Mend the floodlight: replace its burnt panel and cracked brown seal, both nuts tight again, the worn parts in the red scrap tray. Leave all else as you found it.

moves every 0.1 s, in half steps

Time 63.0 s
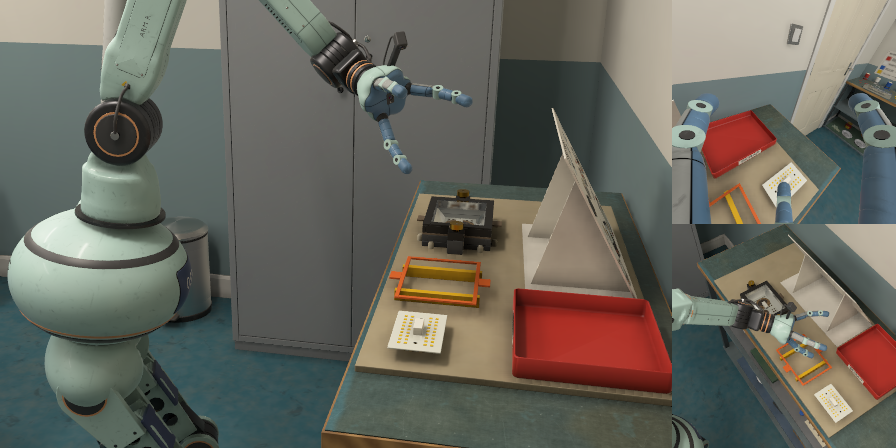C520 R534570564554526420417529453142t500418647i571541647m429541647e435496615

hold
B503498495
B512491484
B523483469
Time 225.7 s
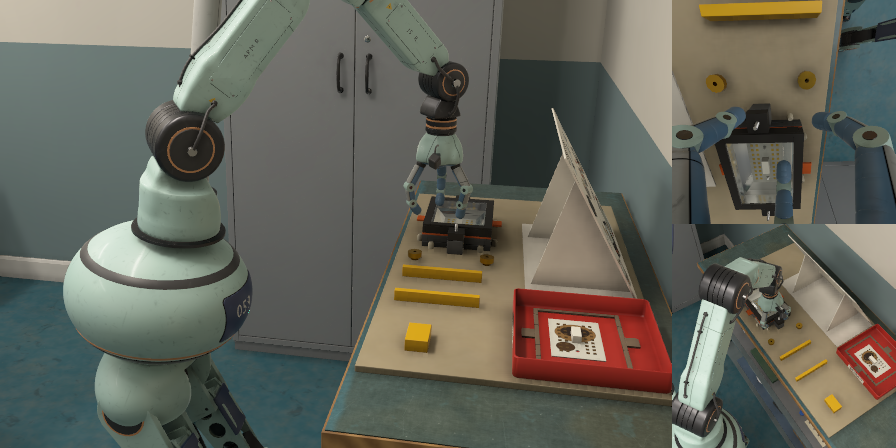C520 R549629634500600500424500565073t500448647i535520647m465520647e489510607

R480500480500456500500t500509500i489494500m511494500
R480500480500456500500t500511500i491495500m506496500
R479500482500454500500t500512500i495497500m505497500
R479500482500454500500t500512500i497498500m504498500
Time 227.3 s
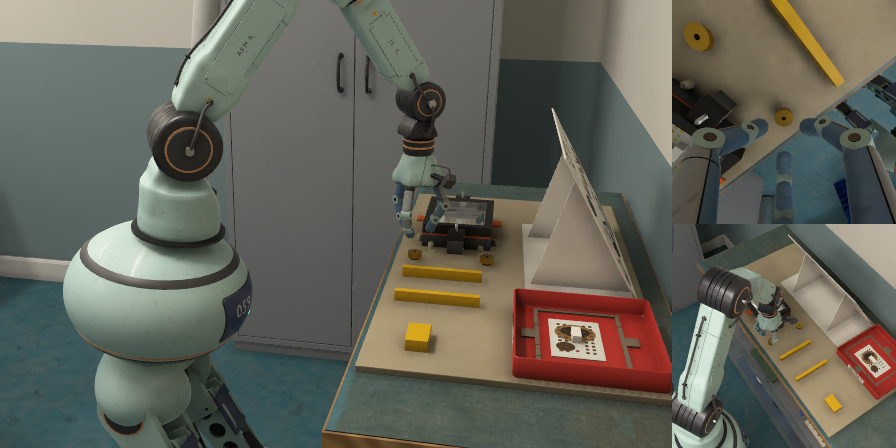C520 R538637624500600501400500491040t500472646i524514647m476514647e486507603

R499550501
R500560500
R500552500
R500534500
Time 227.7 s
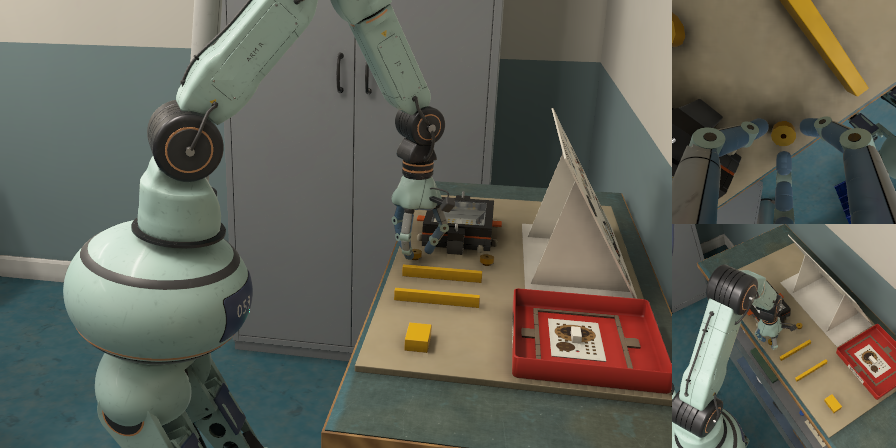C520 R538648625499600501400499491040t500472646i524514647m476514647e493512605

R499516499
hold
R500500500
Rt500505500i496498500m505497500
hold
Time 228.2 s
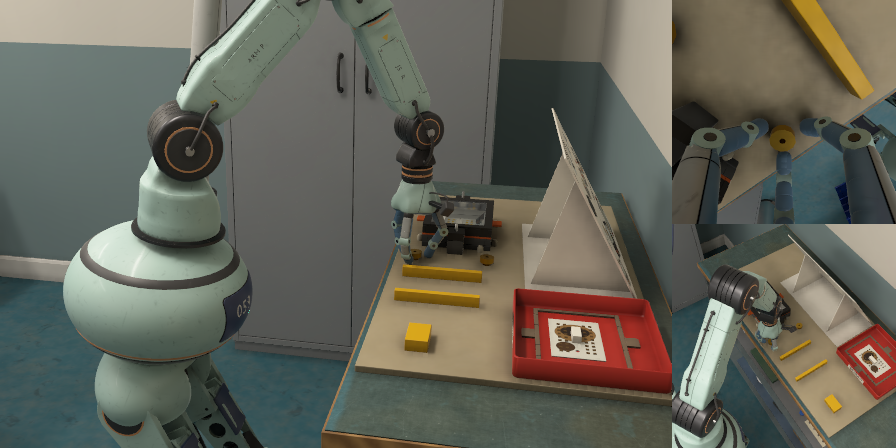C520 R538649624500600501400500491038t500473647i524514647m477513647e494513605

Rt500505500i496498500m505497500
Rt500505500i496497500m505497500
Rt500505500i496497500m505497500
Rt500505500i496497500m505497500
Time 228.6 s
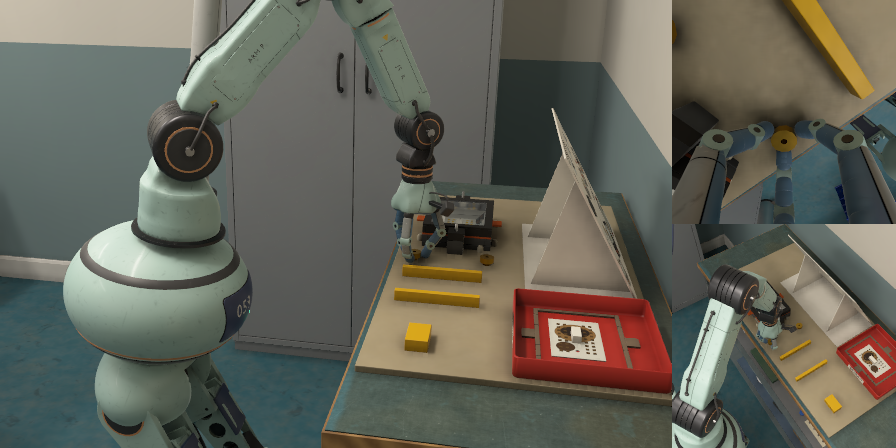C520 R538649624500600501400500491025t500479647i519511647m483510647e494513605

Rt500499500i498499500m501499499
Rt500508496i490495495m511494494
Rt500516491i480489488m521488487
Rt500522488i474485482m527485482
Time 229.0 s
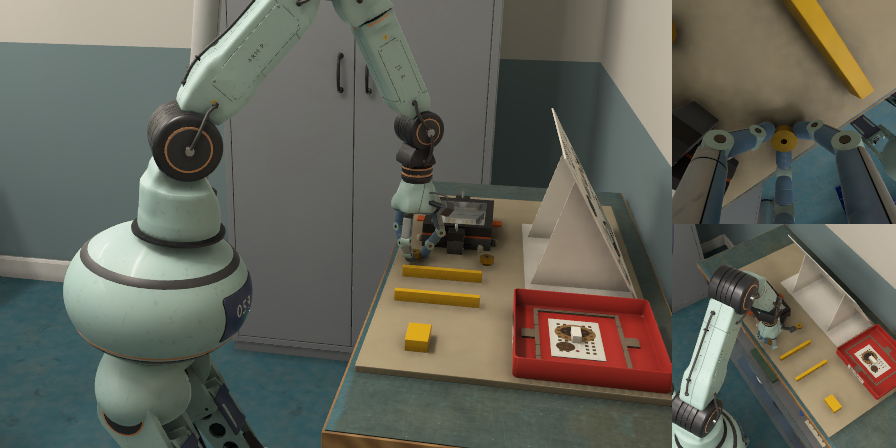C520 R538649624500600501400500491022t500481646i517510646m484509646e494513605

Rt500519491i478487486m523487485
Rt500514494i483489490m519489489
hold
hold
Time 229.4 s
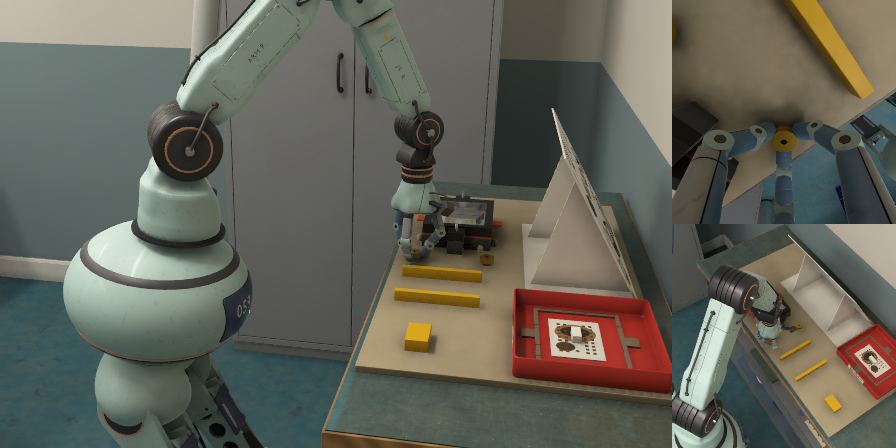C520 R538649624500600501400500491021t500481646i517509646m484509646e494513605

R500488500
R500472500
R500448500
R500426500
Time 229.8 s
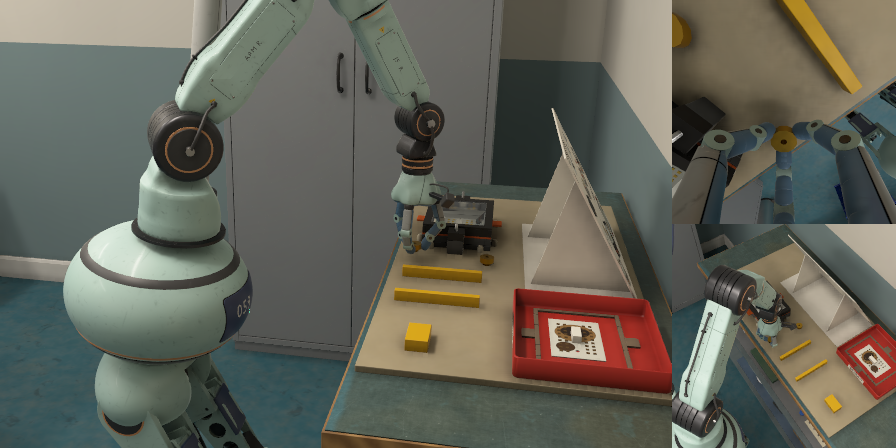C520 R538643624500600501400500491021t500481646i517509646m484509646e490510604

R506416503
R516418507500498500500t500516492i482489489m520489488
R542442520499496499500t500518491i479488487m522487486
R568472531t500520490i477486486m525486484
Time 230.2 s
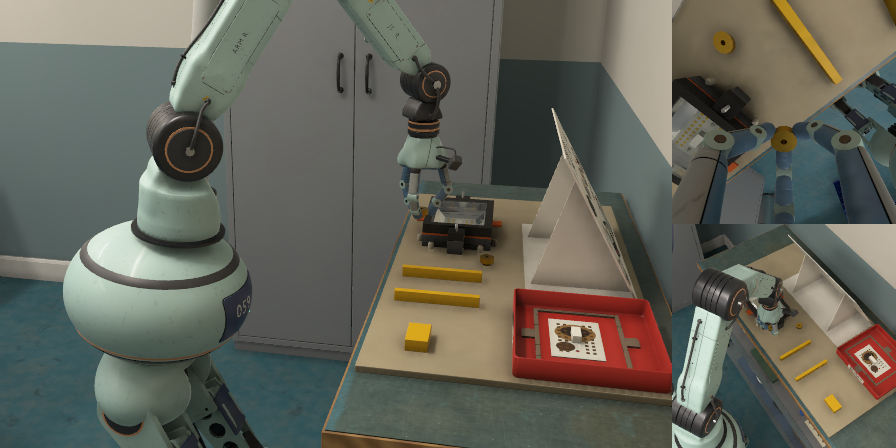C520 R542627626501600501401501489021t500481646i517509646m484509646e483505602

R579492537499496501500t500518491i479487487m523487485
R575500535500496500500t500514493i483490490m519489489
R554500525
R534498514t500517492i480488488m521488487
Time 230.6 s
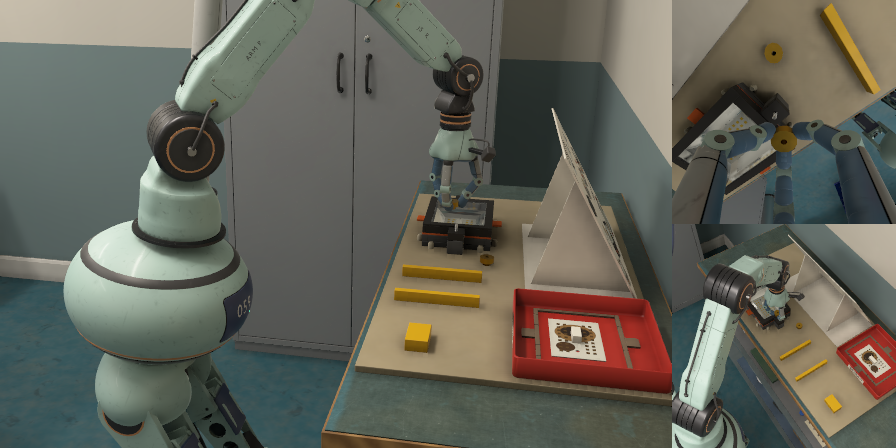C520 R557626633500600500401500487021t500481646i517509646m485509646e492512606

R517500506500498500500t500515493i482489490m519489489
R504502501i483490490
R501500501500500497500
hold
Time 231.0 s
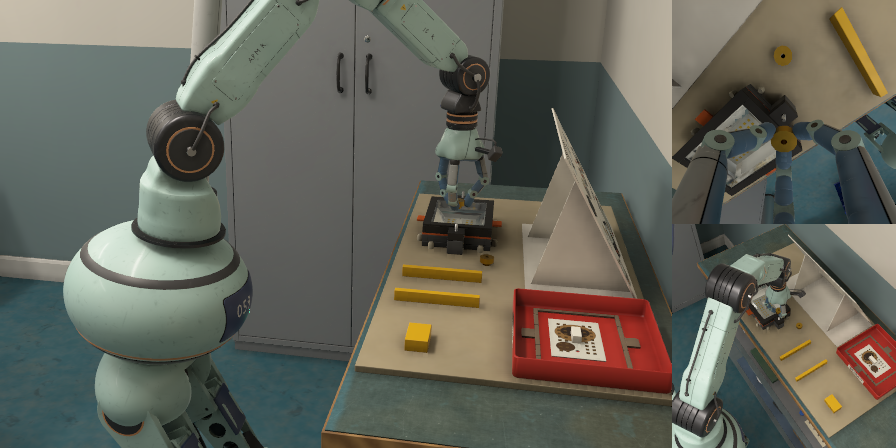C520 R560626634501600500401501487021t500481646i517509646m485509646e493513607

hold
R500508500
R499520501
R499532501
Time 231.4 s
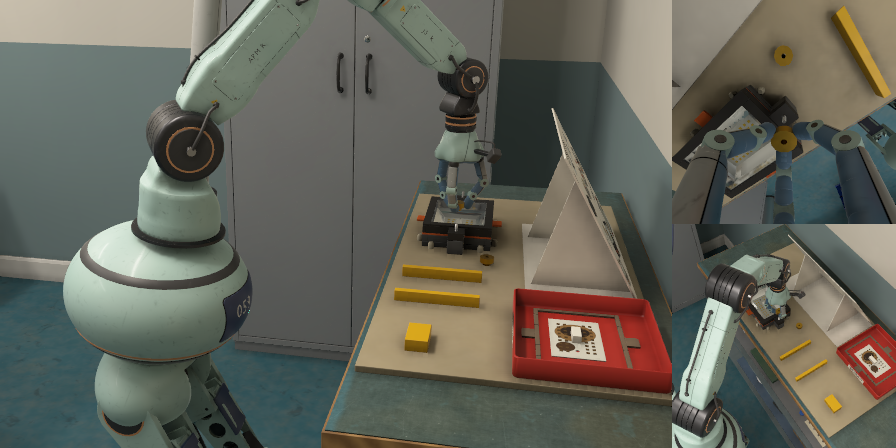C520 R559628634501600500401501487021t500481646i517509646m485509646e494514607

R499538501
R499534501
R499522501
R501510499
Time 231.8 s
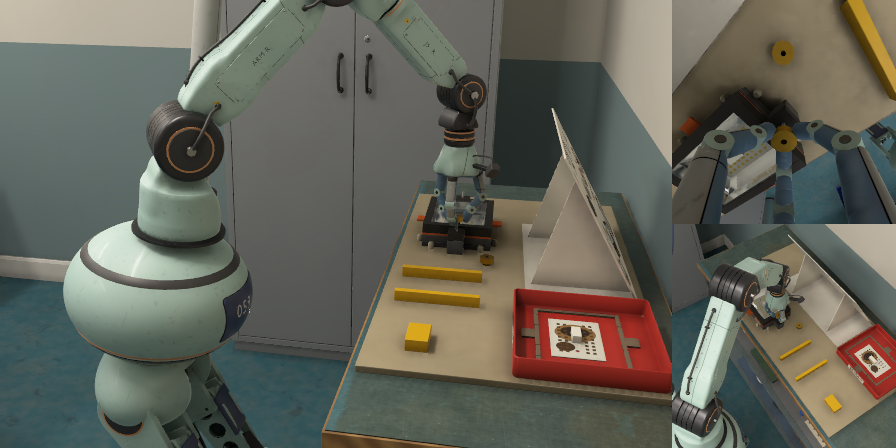C520 R559635635501600500401501487021t500481646i517509646m485509646e496516609

R503506497
R501508499i483489490
R499508501
hold
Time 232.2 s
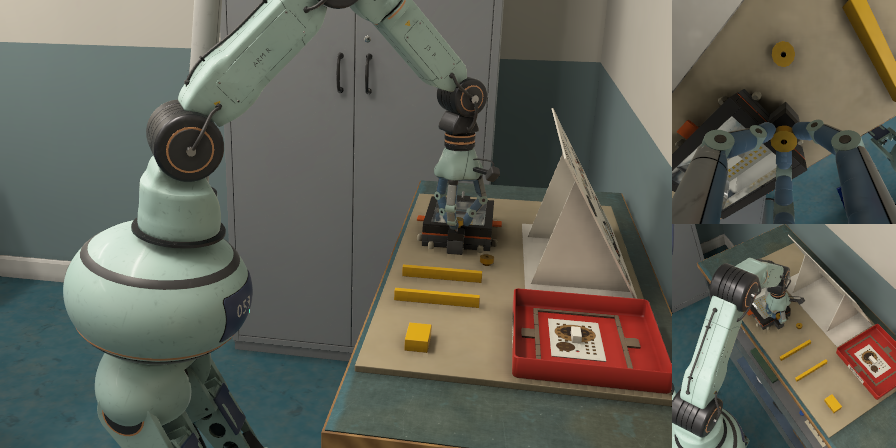C520 R559636634501600500401501487021t500481646i517509646m485509646e497517609

hold
hold
R500506500
R500510500500508500500
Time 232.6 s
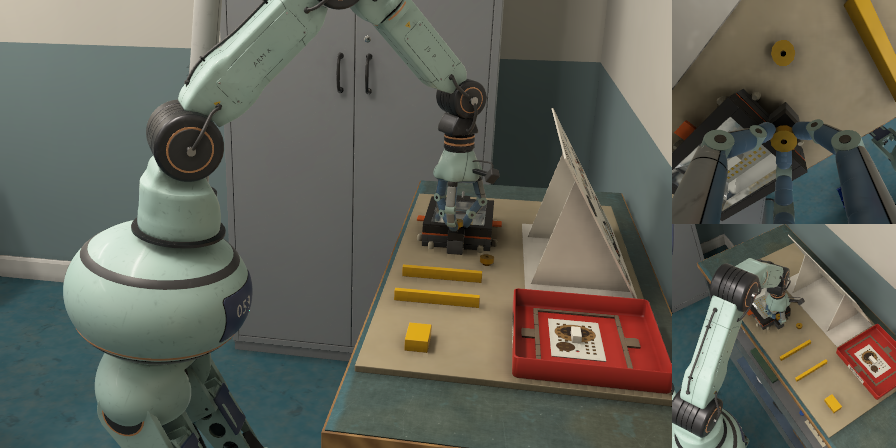C520 R559637634501600500401501488021t500481646i517509646m485509646e498517609

R500508500501546501500
R500504500501586501500t500516492i481489489m519488488
R500504500501606501500t500518491i479488488m521486487
R499504499501610501500t500520489i476487485m523485484
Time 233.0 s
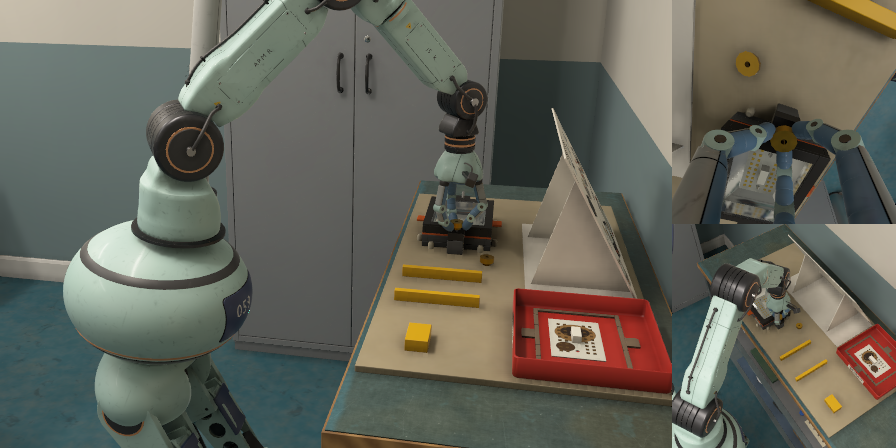C520 R560637635501600500412501547021t500481646i517508646m485509646e498518609

R499504499501612501500t500521488i475486484m524484483
R497504500501612501500t500521489
R497504500501612501500
R497504500501610501500
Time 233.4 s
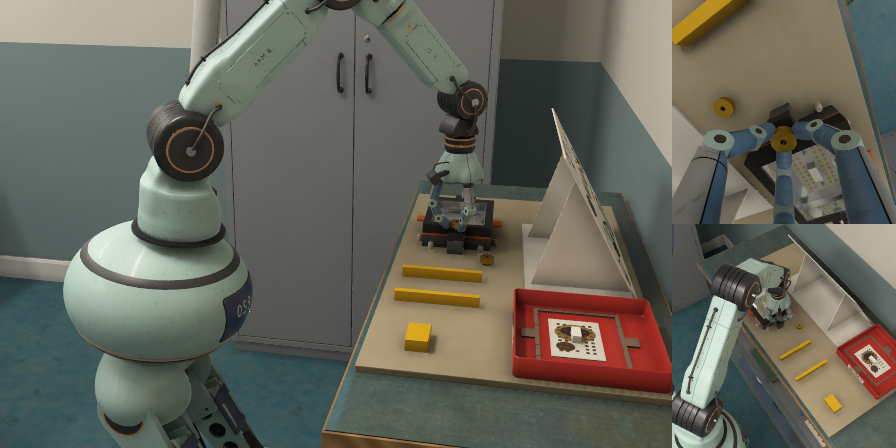C520 R560637634501600500476500597021t500481646i517509646m485509646e498518609

R497504500501610501500
R497504500501610501500
R497504500501612501500
R497504500501612501500
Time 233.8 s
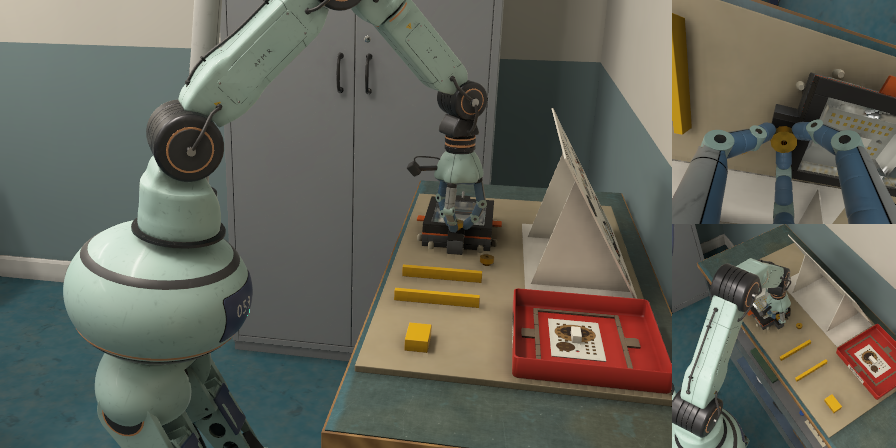C520 R560637634501600500555499584021t500481646i516509646m485508646e498518609

R497504500501612501500
R496504501501610501500
R496504501501610501500
R497504500501612501500
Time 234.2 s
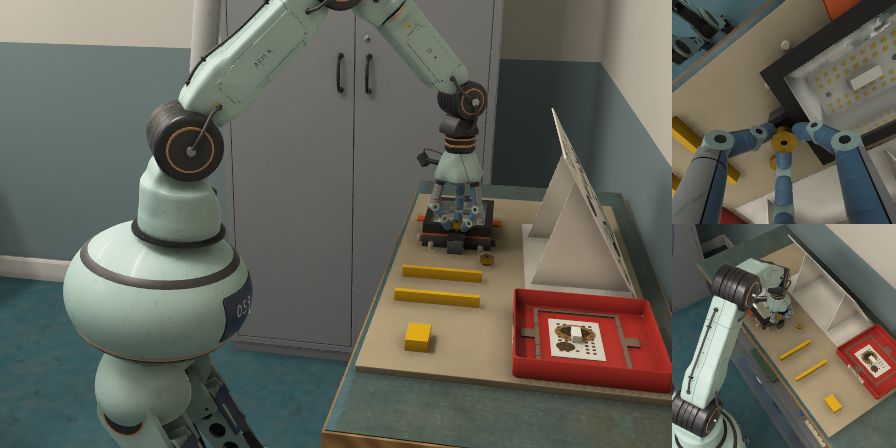C520 R560637634501600500598499517021t500482646i516509645m484509646e498518609

R497504500503612500500
R496504501503610500500
R497504503501612501500
R499504501501612501500
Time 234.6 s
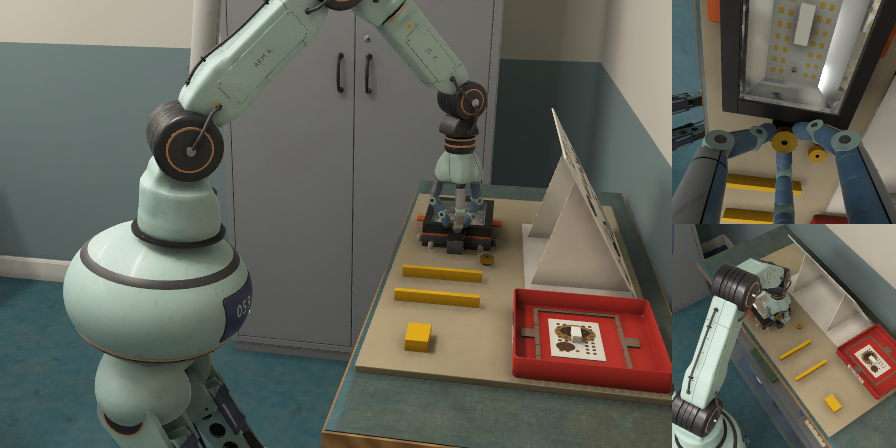C520 R559637634501600500580499440021t500482646i517509646m485509646e498518609

R499504501501612501500
R499504501501612501500
R499504501500612500500
R499504501501610499500
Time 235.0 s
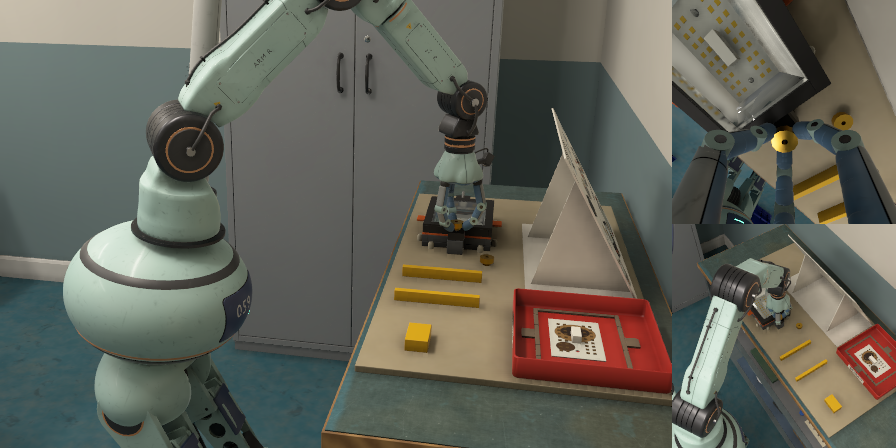C520 R559637634501600500510500400021t500482645i517509646m485509646e498518609

R500506500501612499500
R500504500501612501500
R500504500501612501500
R499506499500604500500t500515493i480489489m518487489
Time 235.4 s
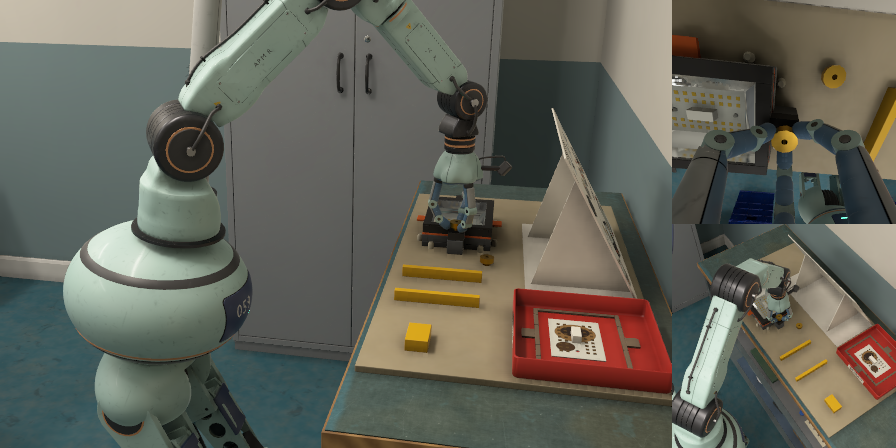C520 R559637634501600501434501425021t500482646i517509646m485509646e498518609

R499506499500566500500t500505498i493496497m507495497
Rt500499500i501501500m499501500
Rt500497500i503502500m497502500
Rt500496500i504503500m496503500
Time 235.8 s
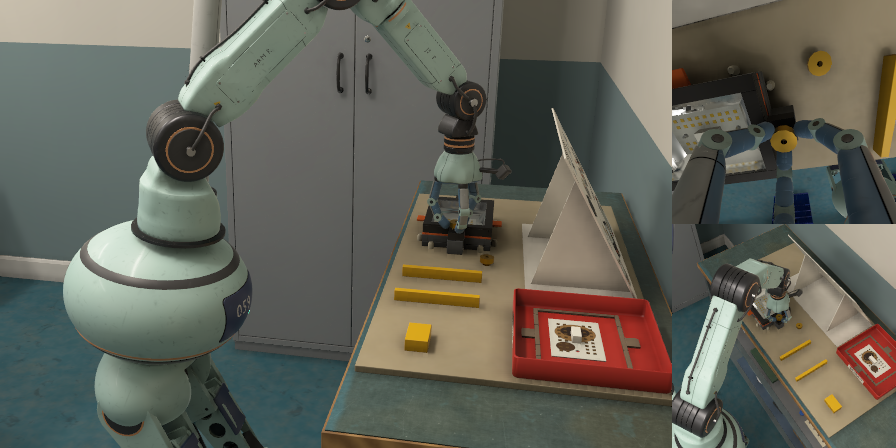C520 R559638634501600501421501439026t500480645i520510646m483510646e498518609

Rt500494501i505503500m493504500
Rt500492501i503502500m495503500
Rt500491502m497501500
R500504500499494501500t500491502
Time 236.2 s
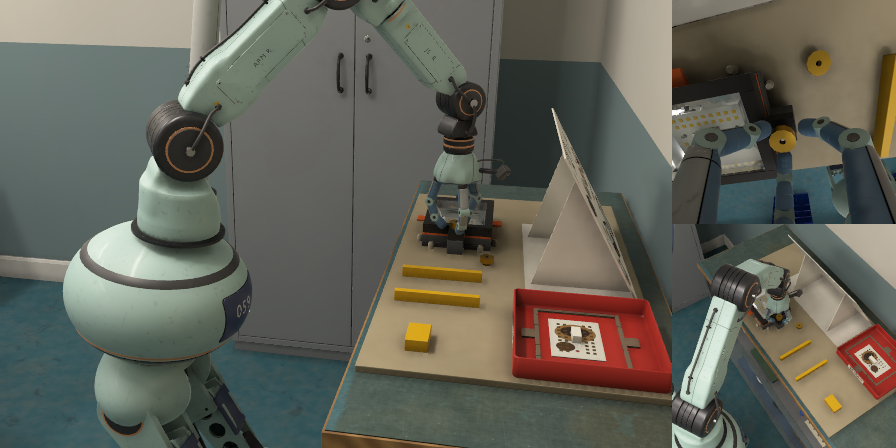C520 R559638634501600500421501438035t500475645i523512646m478513646e498518609

R501502501499456501500
R501502501497414500500t500493503
R500504500497394500500i500501500
R499504501499388501500
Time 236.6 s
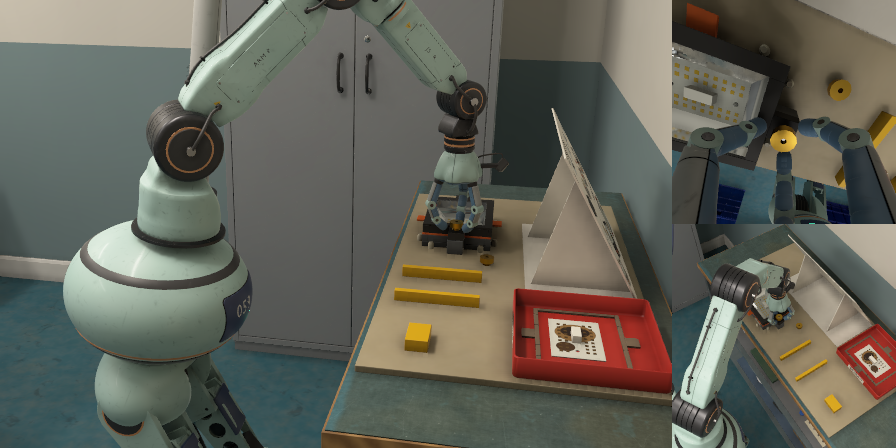C520 R559637634501600500472501404039t500470647i523513646m478513646e498517609

R499504501499390501500
R500504500497388500500t500499501
R499504499497388500500t500500501
R499504499497390500500
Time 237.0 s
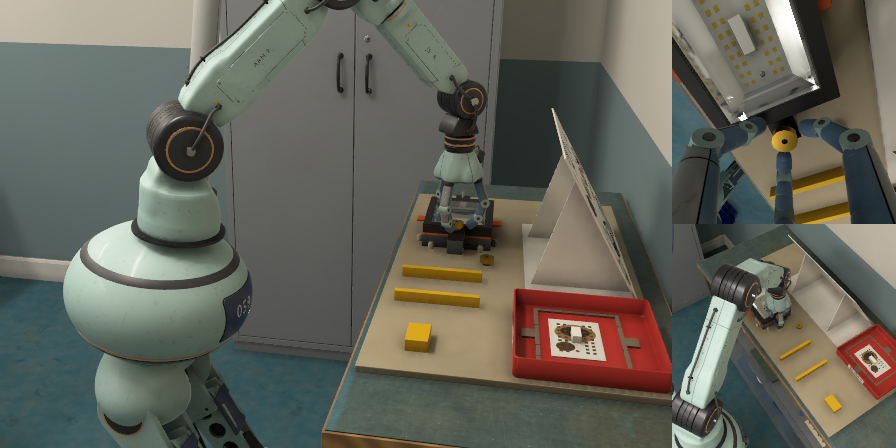C520 R559637634501600501552500415039t500470647i523513646m478513646e498517609

R499504499497390500500t500501500
R499504499497390500500t500501500
R499504499497388500500t500501500
R500500500499388499500t500502499
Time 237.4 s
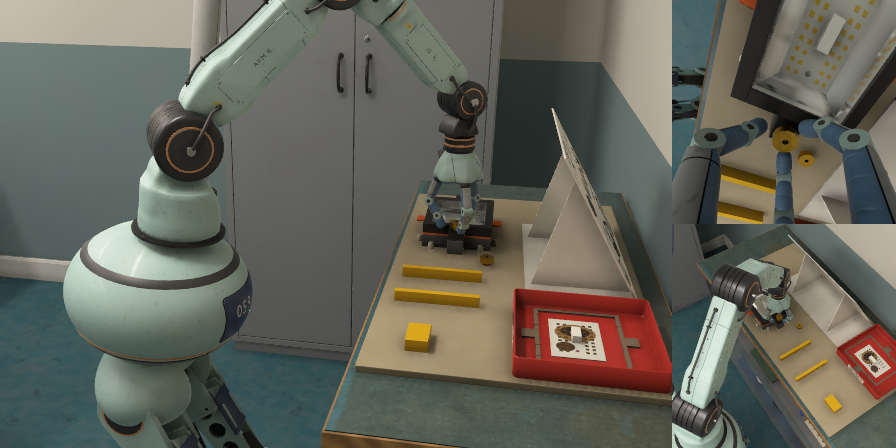C520 R559637634501600500598499480038t500471647i522514646m478513646e498518609

R499500501499390499500t500502499
R500500500497390500500i500500501
R501498501497392500500t500501500
R500500500500392500500
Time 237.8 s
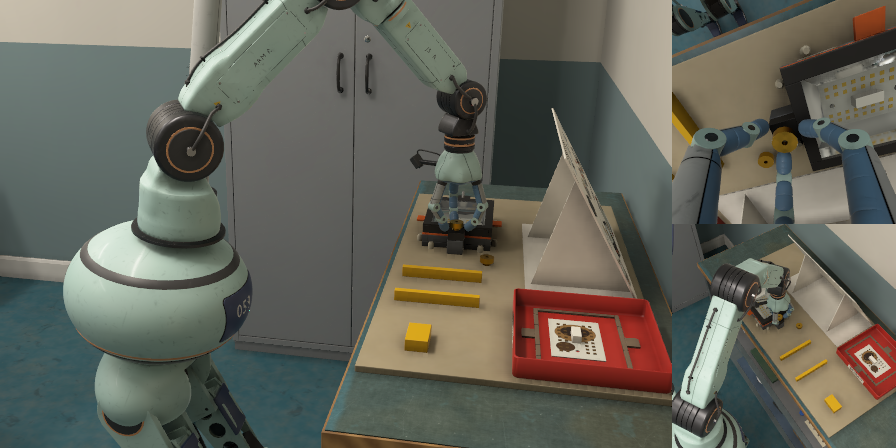C520 R559637634501600500581499559037t500473647i523514647m478513646e498517609

R500500500500392500500
R500500500497392500500i501499500
R500500500497390500500
R500500500499392499500
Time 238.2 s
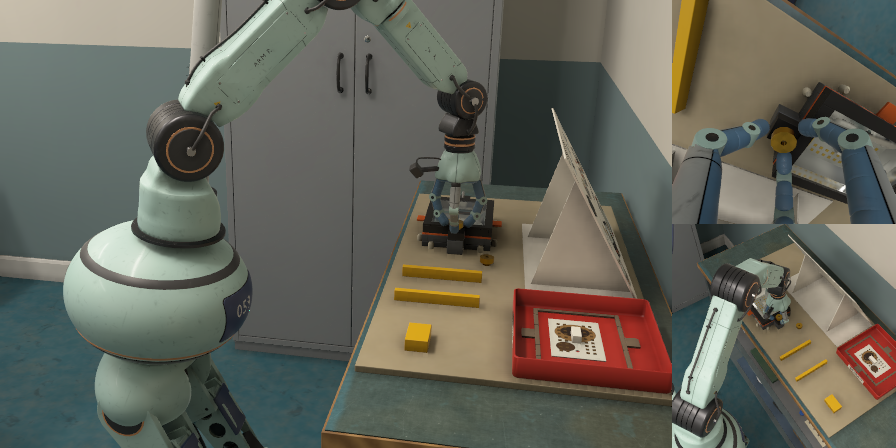C520 R559637634501600500513500599037t500474647i523513647m478513646e498517609

R500498500499390499500
R500498500499390499500
R500498500497390500500
R500500500497390500500
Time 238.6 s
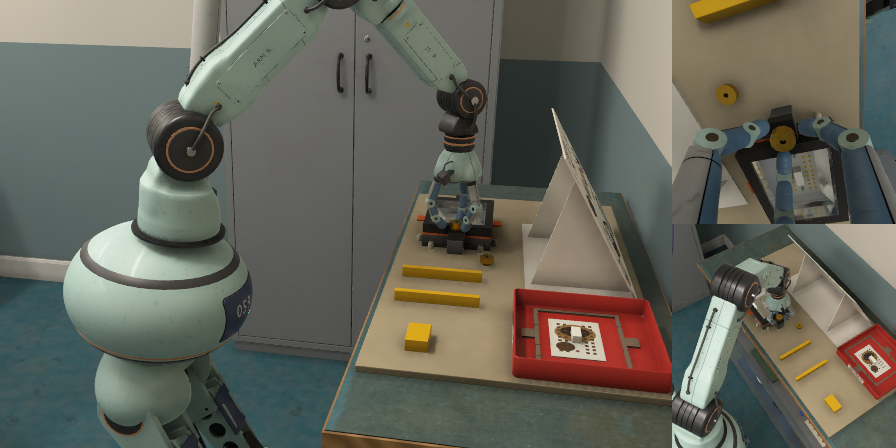C520 R559637634501600500435501576037t500474647i523513647m478513646e497517609

R500500500500392500500
R500500500500390500500t500505500i495498500m504498500
R500498500499390499500
R500498500499398499500t500505500i495498500m504498500
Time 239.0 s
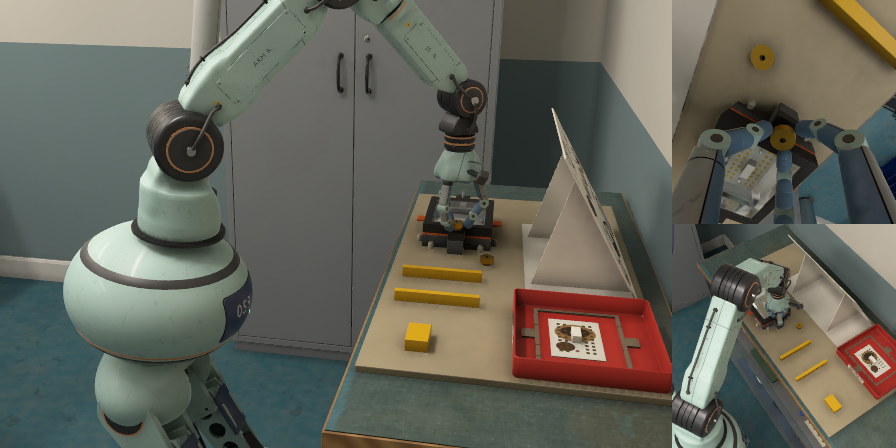C520 R559636634501600500400501505029t500478647i519511647m481512646e497517609

R500500500499438499500t500505500i495497500m504498500
R500500500500478500500t500501500i495497500m504498501
Ri495497500m504497501
Rt500506498i494496497m505497498
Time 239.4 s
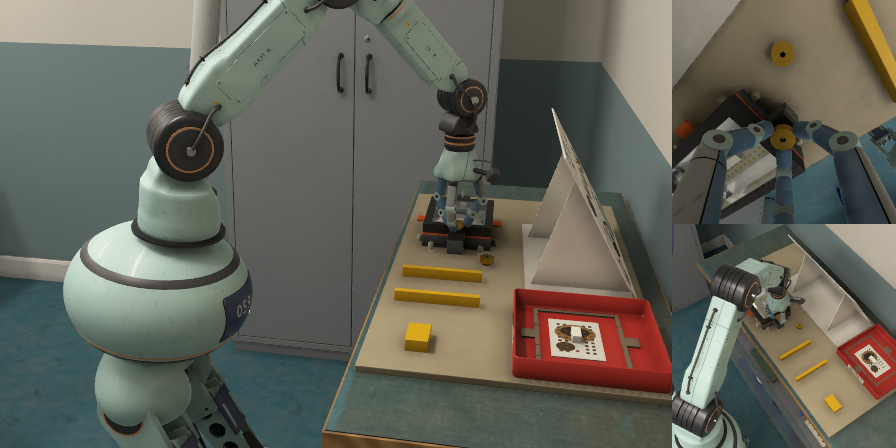C520 R559636634501600500401501486025t500478647i517510648m483510648e497517608

R500500500500508500500t500515494i485491491m514491491
R500502500500546500500t500523489i476486483m523487484
R500500500500586500500t500523488i474485482m525485483
R499500501501606501500m524485483
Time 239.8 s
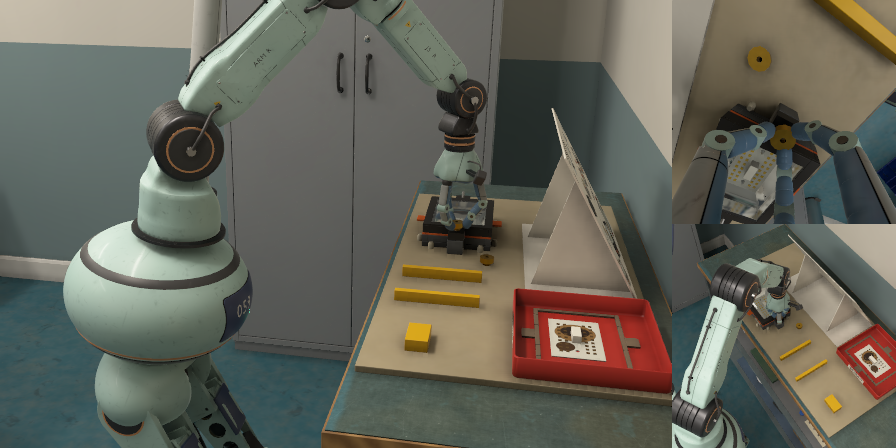C520 R559637634501600500404501529021t500481647i515509646m484509646e497517609

R500500500501610501500i475486483
R499498499501610501500
R499498499501610501500
R499500499500610500500
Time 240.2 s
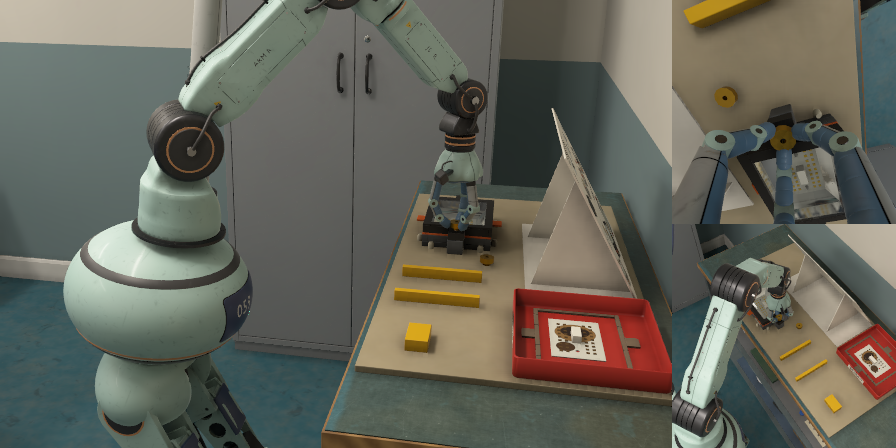C520 R559637634500600500457500590021t500481646i515509646m484510646e498517609

R499500499500608500500
R499498499503610500500
R499498499503610500500
R499498499501610501500
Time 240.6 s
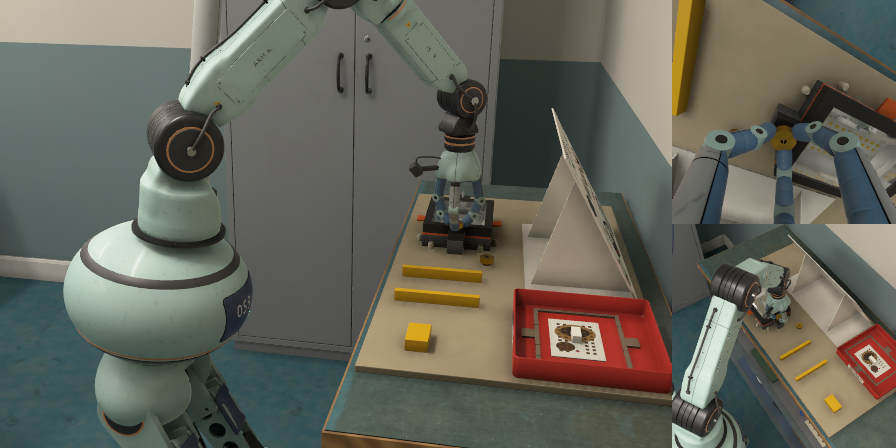C520 R559637634501600500536500593021t500482646i515510646m484510646e497517609

R499498499501610501500
R499498499501610501500t500520489i476483483
R499498499500612500500
R499498499500610500500
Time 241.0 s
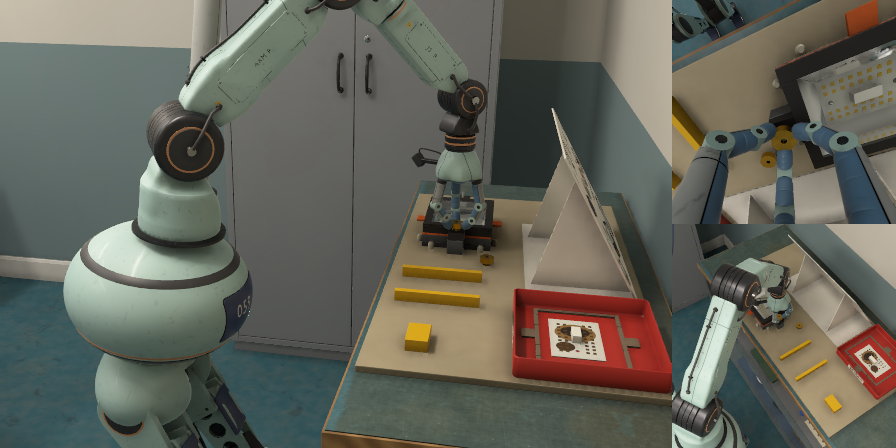C520 R559637634501600500593500536021t500482646i515509646m484510646e498517609

R499498499503608500500
R499500499503610500500
R497498497501610501500
R496498499500610500500
